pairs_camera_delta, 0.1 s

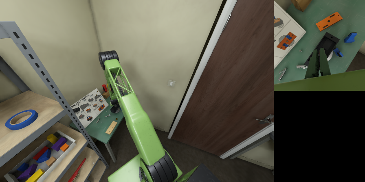R -294 180 1206, -24 33 91, 90 -27 33, 7. Base. Camera 1002, 0 -79 -61

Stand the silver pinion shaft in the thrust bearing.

position x=+1 y=+0 z=+13 rotation rx=+0.1 ry=+1.7 rz=+1.5 grip=-6 | base forward=+0 left=+0 turn_left=+0.0
